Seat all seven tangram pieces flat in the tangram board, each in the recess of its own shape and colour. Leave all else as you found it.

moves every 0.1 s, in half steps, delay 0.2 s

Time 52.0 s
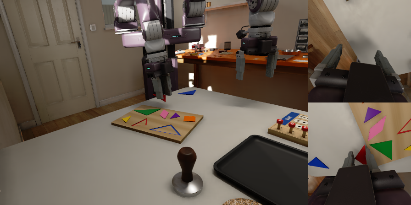C520 R508560416509599491417502444034e488450463 L587547413500600501400500493094e575449468

R459502436488576510500
R460502437485576508500
R461500440483574507500
R459500439481574506500
R459502439480572503500
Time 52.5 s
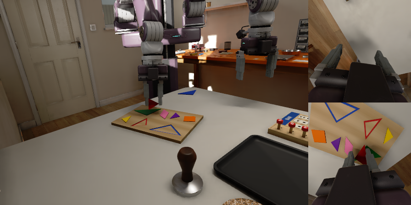C520 R498561399492598483401494510034e487459459 L586547413500600501400500493094e575449468

R465510446479566502500
R471518456480558503500
R480522469484542501500e502548496 Le501498494
R487522482488526501500
R492516494493514501500
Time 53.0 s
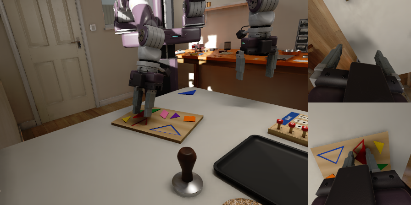C520 R490564385478595477423498564034e486474456 L586547413500600501400500493094e575448467

hold
hold
hold
R502502505
R502504505
